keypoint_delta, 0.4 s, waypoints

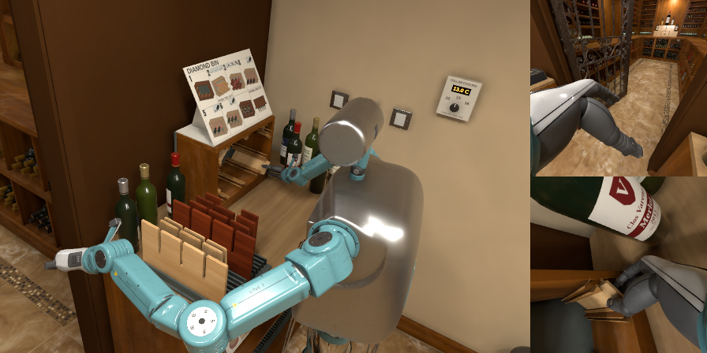R 94 971 1662, -90 -2 44, 29 72 63, 16, tips 15 31 124, 21 63 125, 4 61 125. L -420 798 799, -19 75 64, 97 3 25, 96, tips 16 9 124, 21 -100 126, 4 -103 126. Base. Camera 1053, 5 52 85, 100 -10 0

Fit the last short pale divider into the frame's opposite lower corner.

R509500494499497498501503504t500500501i500501500m499505502 L500500500503500502495500499t500501501i500498499m500500500 B500500500
